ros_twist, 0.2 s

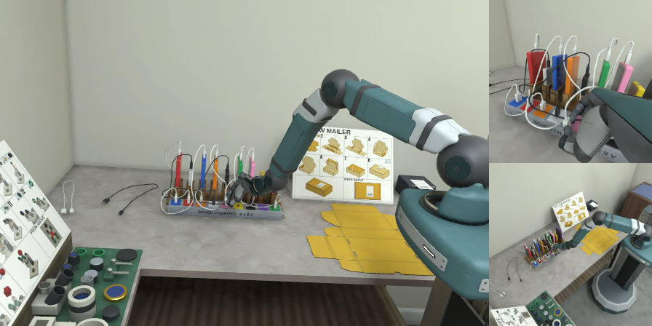R 512 -510 65, 60 -3 -80, 3 -100 6, 4, tips 17 32 108, 18 58 109, 6 45 61. Base. Camera 585 742 707, -9 -93 -37, -99 6 10

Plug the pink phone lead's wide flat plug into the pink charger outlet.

twist: {linear: {x: 0.014, y: -0.093, z: -0.015}, angular: {x: -0.11, y: -0.09, z: -0.08}}
gripper: {position: 0.000}
thumb: {thumb_x: 0.000, thumb_y: 0.000, thumb_z: 0.000}
index: {index_x: 0.000, index_y: 0.000, index_z: 0.000}
middle: {middle_x: 0.000, middle_y: 0.000, middle_z: 0.000}
cmd_vel: {linear: {x: 0.000, y: 0.000}, angular: {z: 0.00}}
